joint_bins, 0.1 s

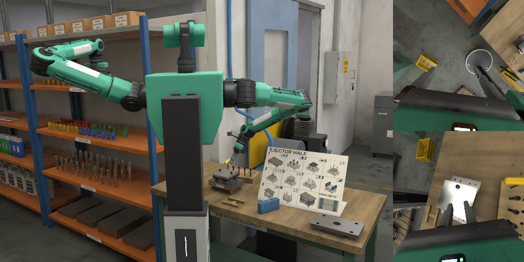R joints 76 50 -113 102 -72 46 -45, 475 -187 162, -19 49 -85, 96 -9 -27, 27. L joints 42 123 -18 120 125 -100 17, 301 503 643, 0 0 -100, 0 -100 0, 110. Torso joints 867. Base. Camera -1424 -196 773, 97 11 -22, 10 -99 -4

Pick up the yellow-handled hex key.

131 125 126 126 126 129 145 62 128 128 128 128 128 128 128 255 128 128 128 128
